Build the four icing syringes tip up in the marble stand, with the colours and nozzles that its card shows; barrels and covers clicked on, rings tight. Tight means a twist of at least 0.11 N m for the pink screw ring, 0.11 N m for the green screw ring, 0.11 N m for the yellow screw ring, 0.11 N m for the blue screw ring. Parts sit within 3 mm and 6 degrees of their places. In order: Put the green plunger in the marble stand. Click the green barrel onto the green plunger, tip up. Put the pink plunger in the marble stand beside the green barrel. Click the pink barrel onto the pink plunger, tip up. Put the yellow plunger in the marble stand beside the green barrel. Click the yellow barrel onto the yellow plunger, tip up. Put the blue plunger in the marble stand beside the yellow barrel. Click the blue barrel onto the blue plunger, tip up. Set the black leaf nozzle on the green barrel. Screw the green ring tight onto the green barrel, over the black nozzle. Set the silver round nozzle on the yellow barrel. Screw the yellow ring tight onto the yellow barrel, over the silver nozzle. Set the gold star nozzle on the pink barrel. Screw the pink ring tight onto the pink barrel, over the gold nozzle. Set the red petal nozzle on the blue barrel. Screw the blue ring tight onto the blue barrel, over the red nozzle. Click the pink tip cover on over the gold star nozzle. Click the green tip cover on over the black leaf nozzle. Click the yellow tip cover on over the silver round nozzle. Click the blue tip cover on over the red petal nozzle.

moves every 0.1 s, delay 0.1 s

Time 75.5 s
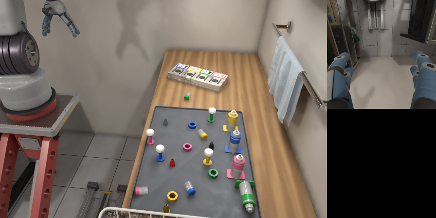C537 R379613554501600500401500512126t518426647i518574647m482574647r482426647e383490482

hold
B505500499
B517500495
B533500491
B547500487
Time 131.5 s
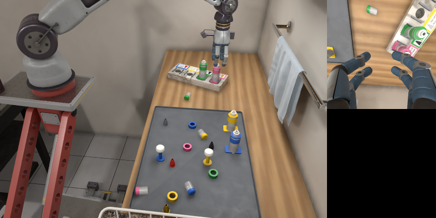C537 R563638521501600500504500600043t519471647i518529647m482529646r482471647e482534498

R489514437500506501500
R489515437499506500500
R488514436499506500500
R489514437500506500500
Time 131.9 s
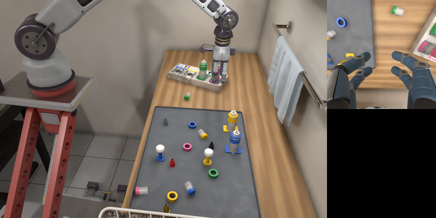C537 R558644495501600500513500599043t519471647i518529647m482529646r482471647e482527484

R489514437500507500500
R489515437499507500500
R489514437499506500500
R489515437500506501500
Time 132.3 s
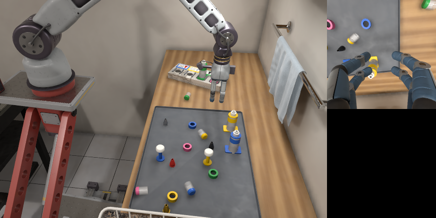C537 R553650468501600500522500598043t519471647i518529647m482529646r482471647e482526470

R489515437500507501500
R489515437499506500500
R488514437499506500500
R489514437500506500500
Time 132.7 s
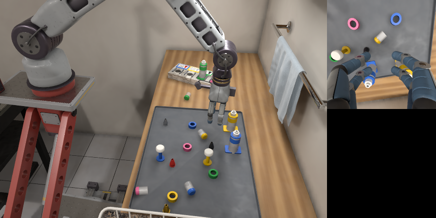C537 R549656442500600500530500595043t519471647i518529647m482529646r482471647e482528455

R490514439500505500500
R490513444499504500500
R492510455499503500500
R495507471
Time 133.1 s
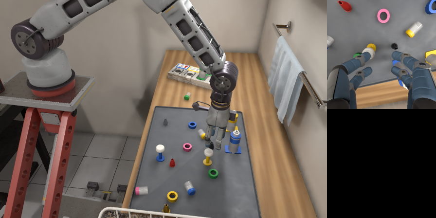C537 R545661417500600500537500593043t519471647i518529647m482529646r482471647e481532440

R497504485
hold
R500500499
hold
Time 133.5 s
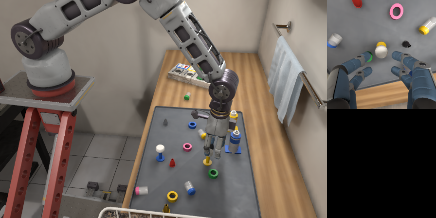C537 R544663412500600500538500593043t519471647i518529647m482529646r482471647e481534435

hold
R500507500
R500513500
R500516500
R500514500
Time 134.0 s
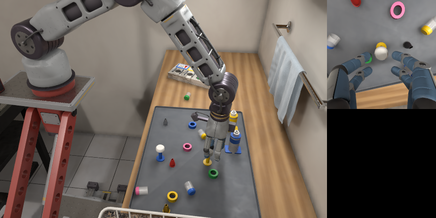C537 R544666412500600500538500593043t519471647i518529647m482529646r482471647e482536435

R500509500
hold
hold
R500500500500501500500t500502500i500498500m500499500r500502500
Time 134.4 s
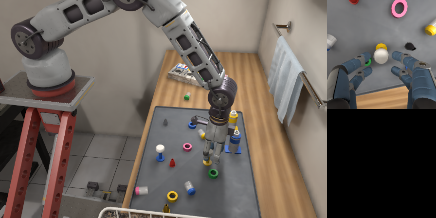C537 R544669412500600500538500593043t519471647i518529647m482529646r482471647e483539434

Rt500505500i500495500m500495500r500505500
Rt500505500i500495500
Rt500505500i500495500m500495500r500505500
Rt500505500i500495500m500495500r500505500
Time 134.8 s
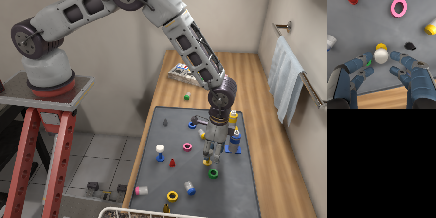C537 R544669412500600500539500592034t519475647i518525647m482525646r482475647e483539434

Rt500505500i500495500m500495500r500505500
Rt500502500i500498500m500495500r500505500
Rt500500499i500500499m500495500r500505500
Rm500495500r500505500
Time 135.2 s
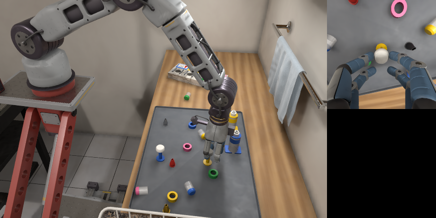C537 R544669412500600500539500592029t519478647i518523647m482519646r482481647e483539434

Rm500495500r500505500
Rm500495500r500505500
Rt500499500i500501500m500495500r500505500
Rm500495500r500505500
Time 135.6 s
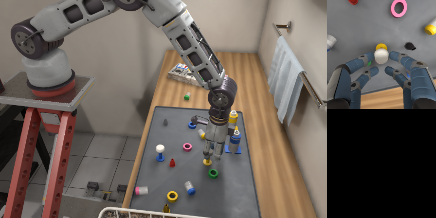C537 R544669412500600500539500592030t519478646i518523646m482514647r482487647e483539434

Rm500495500r500505500
Rm500495500r500505500
Rm500495500r500505500
Ri500499500m500499499r500501499
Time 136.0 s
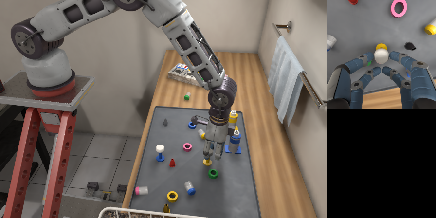C537 R544669412500600500539500592031t519477646i518524646m482508647r482492647e483539434

Rt500505499i500493498m500494497r500507497
Rt500501501i500499501m500498500r500503500
Rt500499500i500501500m500499500r500501500
Rt500503499i500494498m500494497r500506497
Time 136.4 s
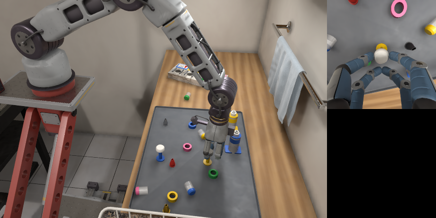C537 R544669412500600500539500592029t519478647i518523647m482507647r482494647e483539434

R500499500t500508497i500487496m500488494r500512494
R500493502t500512496i500482494m500483491r500517491
R500485505500499500500t500512496i500484495m500484492
R499475519500496500500r500516492
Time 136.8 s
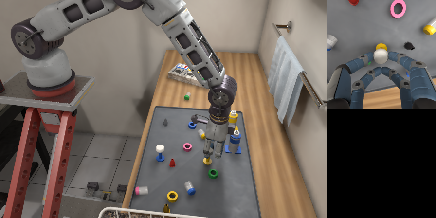C537 R544667412500600500539500592026t519479646i518520645m482506646r482495646e483538434

R498469535500491500500
R497473552500485500500
R497483561500480500500
R497490566500476500500
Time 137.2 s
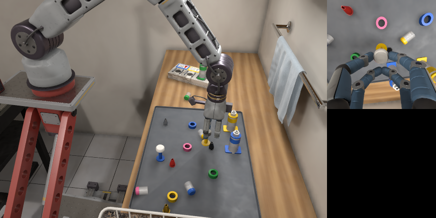C537 R543657428500600499523500597025t519479646i518520646m482506646r482495646e480527443

R496493566501474501500
R496494566501473501500
R496494566500471500500
R496494566500469500500
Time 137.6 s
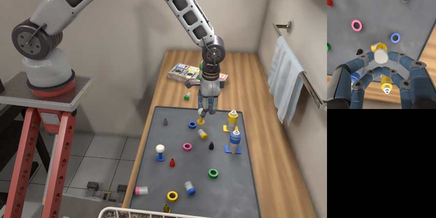C537 R541654456500600500486500599025t519479646i518520646m482506646r482495646e479522459

R497494566501468500500
R497494566501468500500
R496494566500468500500
R496494567500467500500
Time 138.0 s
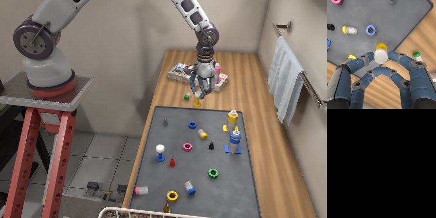C537 R539651483500600499443501582025t519479646i518520646m482506646r482495646e477519475

R496494567501467500500
R496494566501467500500
R496495566500468500500
R496495566500469500500
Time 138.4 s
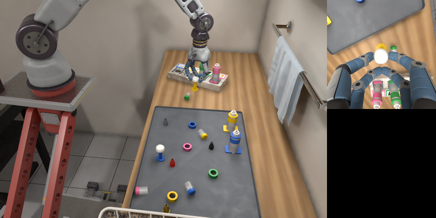C537 R537649511500600499411500546025t519479646i518520646m482506646r482495646e474519490

R496494566501470500500
R497494566501472500500
R496495566500474500500
R496500566500475500500
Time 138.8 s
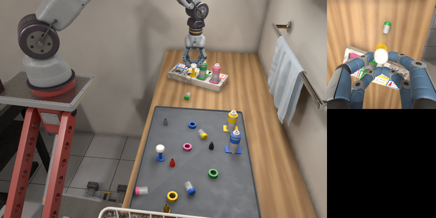C537 R536646539500600499400500505025t519479646i518520646m482506646r482495646e472522505

R496506563501478500500
R497520553501483500500
R498531539500488500500
R499530521500494500500
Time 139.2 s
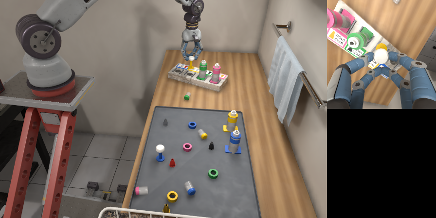C537 R534651563500600499403500476025t519479646i518520646m482506646r482495646e471532519

R499521507
R500509500
R500504500
hold
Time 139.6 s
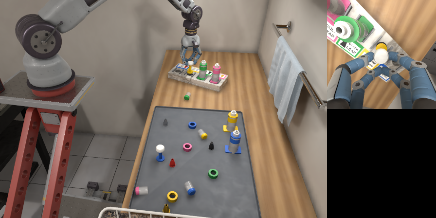C537 R534659567500600499404500473025t519479646i518520646m482506646r482495646e473539524

hold
R500506499501500499500
R499511499
R499515499501500499500
R500515500
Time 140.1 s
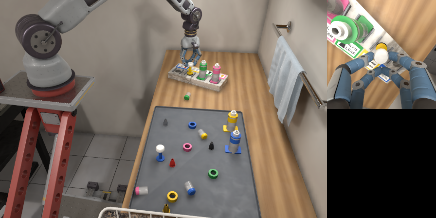C537 R534661566501600500404501473025t519479646i518520646m482506646r482495646e473540524

R500515500
R500512500
R500507500
hold
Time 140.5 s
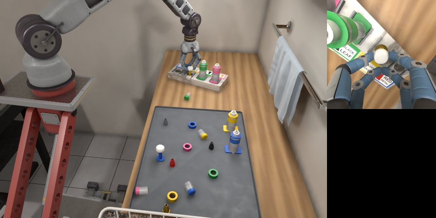C537 R534667566502600501404502473025t519479646i518520646m482506646r482495646e474543524

hold
Rt500508498i500489497m500488495r500512495
Rt500503499i500496499m500496498r500504498
Rt500499500i500501500m500501500r500499500
hold
Rt500499500
Ri500501500m500501500r500499500
Rt500497500i500503500m500503500r500497500
Rt500493500i500508500m500509500r500492500
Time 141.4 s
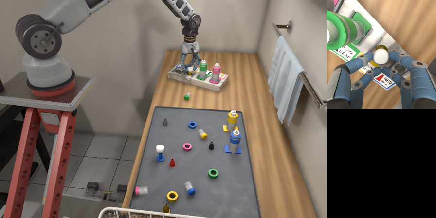C537 R534668566502600501404502473030t519477646i518523646m482508646r482493646e474544525

R500495500i500506500m500512500r500488500
R500488500t500497500m500514500r500486500
R501472498i500500501r500488500
R502457495t500502500i500499500m500506500
